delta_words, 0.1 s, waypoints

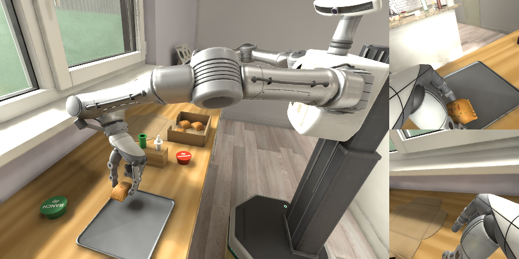R -62 341 1086, 6 71 -70, -98 18 10, 23, tips 14 24 134, 16 78 136, 7 47 80, -11 44 71. L -167 418 404, -14 94 -32, -93 -2 37, 25, tips 14 -21 134, 17 -78 135, 7 -48 73, -11 -45 65. Base. Camera 468, 4 48 88, 100 -7 0

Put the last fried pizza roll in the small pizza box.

R right 0 close 1t500500500i500499500m500500499r500500500 L right 45 up 93 away 85 tipaway 2 cw 17 tipright 4 close 16t500495499i500504500m500500500r500500500 B500500500
